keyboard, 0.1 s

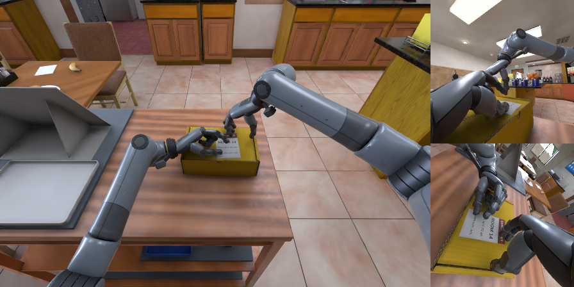R 89 447 499, 13 99 -2, -92 13 37, 55, tips 17 11 124, 27 82 124, 6 82 124, -16 83 121. L 13 454 429, 87 48 -10, -43 66 -62, 5, tips 19 -41 122, 27 -80 125, 6 -45 65, -14 -43 58. Base. Head 0 45. Camera 1398, 0 71 71, 100 0 0

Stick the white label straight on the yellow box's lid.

R> z3 L> f1 e1
